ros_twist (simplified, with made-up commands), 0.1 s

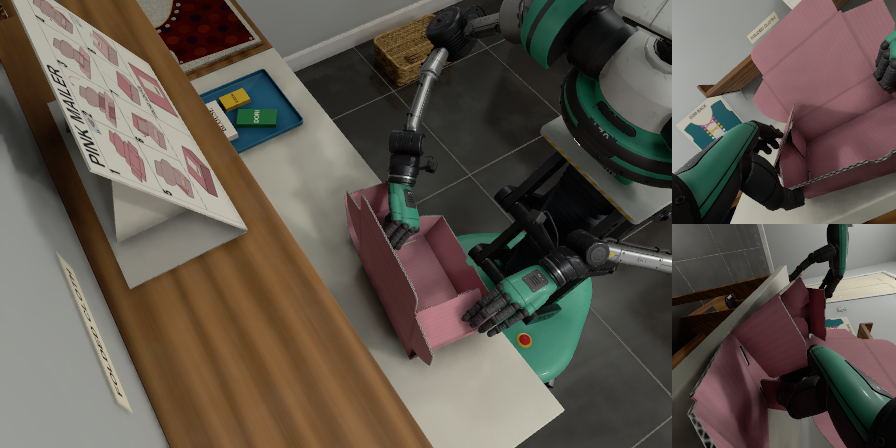R 482 -122 840, 66 7 -75, 4 99 13, 0, tips 11 38 123, 21 50 125, 4 49 125, -13 50 121, -28 51 109. L 410 119 880, 51 -4 -86, -86 -3 -51, 81, tips 15 -3 125, 21 -106 124, 4 -93 126, -12 -89 121, -28 -97 106. Base. Camera 876 307 1884, -27 -43 -86, -86 52 1

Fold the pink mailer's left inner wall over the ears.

right_twist: {linear: {x: 0.000, y: 0.000, z: 0.000}, angular: {x: 0.00, y: 0.00, z: 0.00}}
right_gripper: {position: 0.000}
right_thumb: {thumb_x: 0.000, thumb_y: 0.000, thumb_z: 0.000}
right_index: {index_x: -0.003, index_y: -0.025, index_z: -0.014}
right_middle: {middle_x: 0.000, middle_y: 0.000, middle_z: 0.000}
right_ring: {ring_x: 0.000, ring_y: 0.000, ring_z: 0.000}
right_little: {little_x: 0.000, little_y: 0.000, little_z: 0.000}
left_twist: {linear: {x: 0.008, y: -0.004, z: 0.006}, angular: {x: 0.07, y: 0.11, z: 0.08}}
left_gripper: {position: 0.081}
left_thumb: {thumb_x: -0.001, thumb_y: -0.069, thumb_z: 0.004}
left_index: {index_x: -0.006, index_y: 0.043, index_z: 0.011}
left_middle: {middle_x: -0.001, middle_y: -0.025, middle_z: 0.004}
left_ring: {ring_x: 0.000, ring_y: -0.047, ring_z: 0.000}
left_little: {little_x: 0.000, little_y: 0.000, little_z: 0.000}
cmd_vel: {linear: {x: 0.000, y: 0.000}, angular: {z: 0.00}}
